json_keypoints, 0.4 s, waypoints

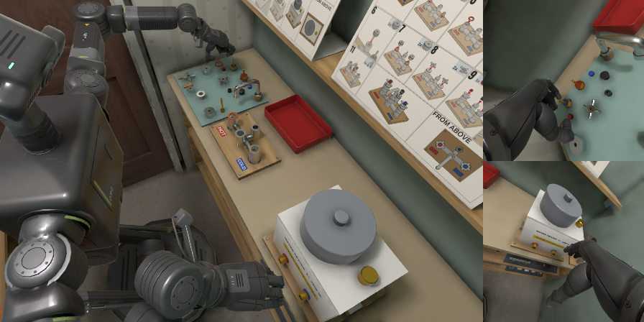R 361 -292 237, 0 0 -100, 100 0 0, 96, tips 15 -12 123, 21 106 124, 4 106 125, -13 107 122, -28 104 102. L 418 609 118, -1 17 -99, -100 -8 0, 29, tips 16 -16 107, 16 -77 108, 6 -44 74, -10 -40 66, -21 -39 59. Base. Camera 347 -406 834, 8 56 -82, 99 -17 -2
{"right": {"points": [361.7, -292.6, 357.1, 303.4, -292.3, 237.3, 419.4, -292.4, 237.0], "thumb": [14.9, -12.1, 123.1], "index": [21.1, 105.7, 124.2], "middle": [3.9, 106.3, 125.3], "ring": [-12.5, 106.7, 121.6], "little": [-28.2, 104.4, 102.2]}, "left": {"points": [418.6, 589.4, 236.1, 393.0, 607.5, 117.7, 442.0, 611.4, 117.9], "thumb": [15.7, -16.3, 106.9], "index": [15.9, -77.2, 108.0], "middle": [5.9, -43.7, 74.1], "ring": [-10.1, -40.2, 66.4], "little": [-21.1, -39.1, 59.3]}, "base": [0.0, 0.0, 0.000]}

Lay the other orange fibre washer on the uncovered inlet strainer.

{"right": {"points": [361.9, -292.5, 357.3, 303.6, -292.2, 237.4, 419.6, -292.2, 237.1], "thumb": [14.9, -12.0, 123.1]}, "left": {"points": [415.5, 683.2, 183.2, 390.9, 708.9, 66.0, 440.4, 709.8, 66.3], "thumb": [16.1, -16.5, 106.9], "index": [15.9, -77.3, 108.0], "middle": [6.0, -43.8, 73.4], "ring": [-10.2, -40.3, 65.7], "little": [-21.5, -39.0, 59.4]}}
